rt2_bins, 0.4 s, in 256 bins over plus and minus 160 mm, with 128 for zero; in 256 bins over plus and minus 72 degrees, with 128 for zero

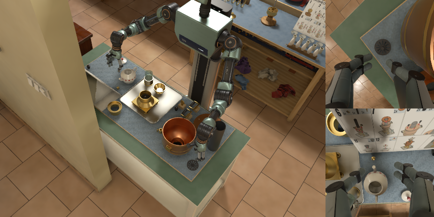R 473 -393 189, 23 0 -97, -1 -100 0, 65, tips 0 -42 145, 12 40 146, -12 40 146. L 622 435 144, 9 2 -100, -62 -79 -7, 30, tips 0 23 145, 12 -24 146, -12 -25 146. Base. Camera 1416 773 1664, -48 -37 -80, -65 76 4

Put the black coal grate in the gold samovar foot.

0 128 128 128 128 128 128 124 128 128 128 128 128 128 128 128 128 127 119 96 126 136 117 219 128 126 128 128 130 128 128 130 128 128 128 128
